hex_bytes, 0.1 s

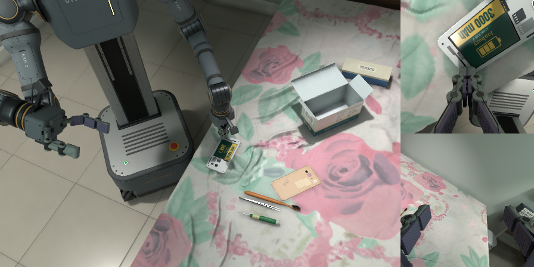R -291 644 450, 92 13 -36, -25 -50 -83, 106. L -39 1178 815, 0 100 0, -88 0 -47, 0. Camera 1204, -9 82 57, 99 11 0

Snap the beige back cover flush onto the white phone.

8008008008008008000018007FF7DA7F680879AFFF
